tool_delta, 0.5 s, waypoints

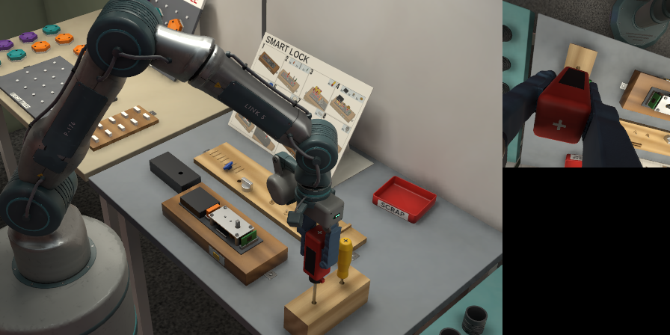R 109 946 976, -1 100 0, -66 0 75, 41. Camera 1158, 0 61 80, 100 1 0

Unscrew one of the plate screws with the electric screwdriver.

R490547441500500500490
